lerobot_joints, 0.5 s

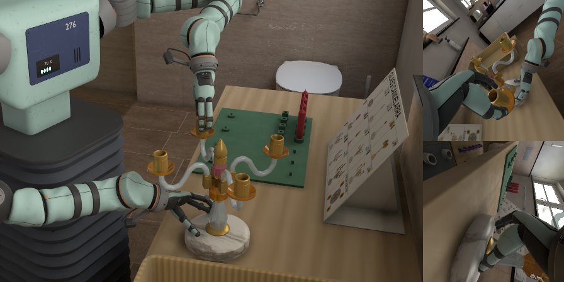R joints 40 29 -69 94 4 -26 -4, 468 36 37, 80 14 -59, -12 99 8, 79, tips 3 -6 103, 13 87 105, 3 84 106. L joints 79 73 -74 132 80 -59 59, 403 120 245, 0 -2 -100, -72 69 -1, 44, tips 13 -11 104, 20 -67 105, 6 -67 105. Torso joints 290. Base. Camera 1036 -834 818, -47 74 -48, 84 55 2
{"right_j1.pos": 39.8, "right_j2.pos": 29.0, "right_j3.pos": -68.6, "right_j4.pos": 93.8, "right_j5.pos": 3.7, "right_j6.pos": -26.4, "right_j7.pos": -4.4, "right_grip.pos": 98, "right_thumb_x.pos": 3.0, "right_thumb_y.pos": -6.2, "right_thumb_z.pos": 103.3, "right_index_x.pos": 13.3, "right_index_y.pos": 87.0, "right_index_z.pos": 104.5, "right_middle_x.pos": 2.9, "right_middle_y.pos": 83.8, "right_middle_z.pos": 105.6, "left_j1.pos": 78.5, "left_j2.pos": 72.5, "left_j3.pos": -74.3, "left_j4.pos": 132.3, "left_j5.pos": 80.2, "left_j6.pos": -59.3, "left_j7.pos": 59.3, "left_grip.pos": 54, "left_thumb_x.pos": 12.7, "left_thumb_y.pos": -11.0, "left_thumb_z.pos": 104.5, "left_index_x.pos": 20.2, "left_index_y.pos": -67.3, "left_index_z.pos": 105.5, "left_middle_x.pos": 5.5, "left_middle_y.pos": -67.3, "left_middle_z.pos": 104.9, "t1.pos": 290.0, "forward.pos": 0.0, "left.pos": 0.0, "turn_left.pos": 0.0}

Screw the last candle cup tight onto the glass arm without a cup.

{"right_j1.pos": 39.8, "right_j2.pos": 28.7, "right_j3.pos": -68.9, "right_j4.pos": 92.7, "right_j5.pos": 3.8, "right_j6.pos": -26.1, "right_j7.pos": -4.4, "right_grip.pos": 79, "right_thumb_x.pos": 12.9, "right_thumb_y.pos": -3.4, "right_thumb_z.pos": 105.3, "right_index_x.pos": 18.0, "right_index_y.pos": 82.9, "right_index_z.pos": 106.1, "right_middle_x.pos": 3.1, "right_middle_y.pos": 84.1, "right_middle_z.pos": 105.6, "left_j1.pos": 92.3, "left_j2.pos": 56.2, "left_j3.pos": -84.8, "left_j4.pos": 134.4, "left_j5.pos": 90.7, "left_j6.pos": -111.3, "left_j7.pos": 152.5, "left_grip.pos": 40, "left_thumb_x.pos": 12.7, "left_thumb_y.pos": -17.0, "left_thumb_z.pos": 104.5, "left_index_x.pos": 20.2, "left_index_y.pos": -61.3, "left_index_z.pos": 105.5, "left_middle_x.pos": 5.5, "left_middle_y.pos": -61.3, "left_middle_z.pos": 104.9, "t1.pos": 289.5, "forward.pos": 0.1, "left.pos": -0.1, "turn_left.pos": 0.0}
